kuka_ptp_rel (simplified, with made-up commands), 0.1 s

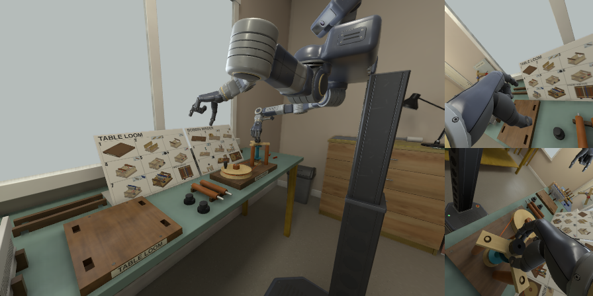R joints 42 81 -93 43 121 -94 -110, 536 -294 226, 1 0 -100, -34 94 0, 45, tips 15 17 124, 24 77 125, 6 77 125, -10 41 66, -21 39 59. L joints 82 97 -83 131 39 -80 90, 462 339 412, 39 13 -91, -76 -51 -40, 57, tips 15 2 124, 15 -96 125, 6 -44 74, -10 -40 66, -22 -39 60. Torso joints 819. Base. Camera -90 812 438, 65 -73 -21, -74 -67 0

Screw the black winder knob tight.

R: PTP_REL {A1 -2.99, A2 0.55, A3 -1.55, A4 -3.62, A5 -0.31, A6 -3.32, A7 -6.49}
R: GRIP(43.5)
R: SET_thumb({thumb_x 0.1, thumb_y 2.4, thumb_z 0.0})
R: SET_index({index_x -0.5, index_y -3.3, index_z 0.8})
R: SET_middle({middle_x 0.0, middle_y -2.0, middle_z 0.0})
L: PTP_REL {A1 -0.03, A2 0.03, A3 0.03, A4 0.05, A5 0.02, A6 -0.07, A7 0.04}
L: GRIP(57.0)
